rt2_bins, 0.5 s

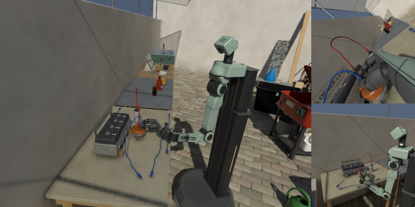R 617 -87 144, 96 -28 -2, -28 -96 5, 10, tips 20 39 149, 31 68 150, 8 68 149, -14 52 67. Base. Camera 887 1122 870, -26 -88 -40, -96 27 4

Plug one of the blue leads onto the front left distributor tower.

0 127 129 122 128 128 128 255 128 128 128 128 128 128 129 128 129 128 128 128 128 128 128
